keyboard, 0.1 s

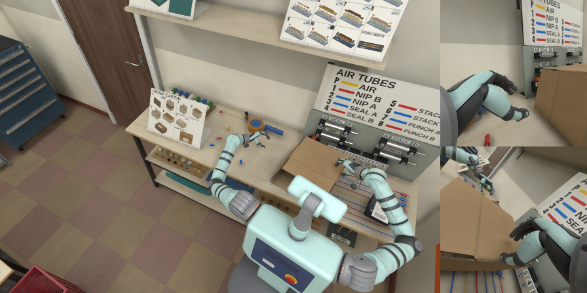R 562 1104 740, -13 94 32, -34 -35 88, 39, tips 13 16 104, 18 66 105, 3 68 105. L 227 1179 999, 78 59 -20, -52 43 -74, 43, tips 13 -11 105, 17 -67 105, 4 -67 105. Base. Camera 1323, -3 77 64, 100 4 0

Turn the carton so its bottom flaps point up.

R> d6 f4 s5 k1 e5 j5 z4 L> d12 f6 s9 i3 e1 l3 x1
